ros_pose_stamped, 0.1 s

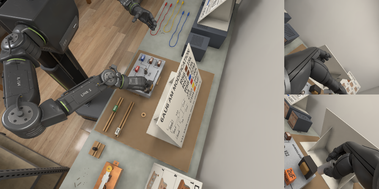R 541 -159 165, 28 19 -94, 91 26 33, 17, tips 13 22 104, 20 49 105, 5 54 105, -8 36 47, -18 35 43. L 491 84 325, 17 -98 12, -97 -14 18, 81, tips 13 10 103, 18 -89 104, 3 -89 105, -11 -90 102, -24 -88 86. Base. Camera 630 -494 820, -12 40 -91, 97 23 -2
right_pose: {position: {x: 0.5407, y: -0.1592, z: 0.1649}, orientation: {x: 0.584, y: 0.793, z: 0.163, w: 0.059}}
right_gripper: {position: 0.0170}
right_thumb: {thumb_x: 0.0131, thumb_y: 0.0219, thumb_z: 0.1042}
right_index: {index_x: 0.0203, index_y: 0.0489, index_z: 0.1048}
right_middle: {middle_x: 0.0050, middle_y: 0.0541, middle_z: 0.1050}
right_ring: {ring_x: -0.0080, ring_y: 0.0356, ring_z: 0.0472}
right_little: {little_x: -0.0181, little_y: 0.0347, little_z: 0.0428}
left_pose: {position: {x: 0.4914, y: 0.0836, z: 0.3247}, orientation: {x: 0.545, y: -0.378, z: 0.525, w: 0.534}}
left_gripper: {position: 0.0806}
left_thumb: {thumb_x: 0.0126, thumb_y: 0.0103, thumb_z: 0.1033}
left_index: {index_x: 0.0178, index_y: -0.0890, index_z: 0.1043}
left_middle: {middle_x: 0.0033, middle_y: -0.0895, middle_z: 0.1053}
left_ring: {ring_x: -0.0106, ring_y: -0.0901, ring_z: 0.1021}
left_little: {little_x: -0.0236, little_y: -0.0879, little_z: 0.0858}
base: {forward: 0.0000, left: 0.0000, turn_left: 0.000}

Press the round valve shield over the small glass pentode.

right_pose: {position: {x: 0.5287, y: -0.0942, z: 0.1723}, orientation: {x: 0.538, y: 0.824, z: 0.170, w: 0.049}}
right_gripper: {position: 0.0024}
right_thumb: {thumb_x: 0.0131, thumb_y: 0.0328, thumb_z: 0.1014}
right_index: {index_x: 0.0195, index_y: 0.0456, index_z: 0.1038}
right_middle: {middle_x: 0.0046, middle_y: 0.0479, middle_z: 0.1030}
right_ring: {ring_x: -0.0081, ring_y: 0.0357, ring_z: 0.0469}
right_little: {little_x: -0.0178, little_y: 0.0347, little_z: 0.0428}
left_pose: {position: {x: 0.4914, y: 0.0837, z: 0.3247}, orientation: {x: 0.545, y: -0.378, z: 0.524, w: 0.534}}
base: {forward: 0.0001, left: 0.0000, turn_left: 0.000}
